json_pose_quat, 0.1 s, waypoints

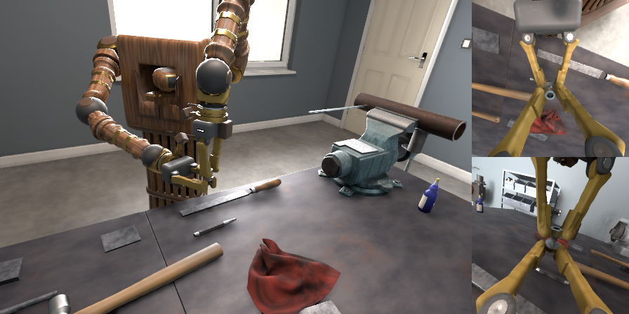R 484 324 99, 40 92 2, 92 -40 2, 15. L 483 330 141, 7 0 -100, -98 17 -7, 17. Camera 1008 524 457, -87 -22 -45, -27 96 6
{"right": {"position": [0.484, 0.324, 0.099], "rotation": [0.386, -0.579, -0.391, -0.603], "gripper": 0.015}, "left": {"position": [0.483, 0.330, 0.141], "rotation": [0.029, -0.644, 0.764, -0.022], "gripper": 0.017}}

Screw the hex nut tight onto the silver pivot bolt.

{"right": {"position": [0.485, 0.324, 0.099], "rotation": [0.387, -0.582, -0.389, -0.601], "gripper": 0.000}, "left": {"position": [0.484, 0.330, 0.142], "rotation": [0.033, -0.445, 0.895, -0.015], "gripper": 0.015}}
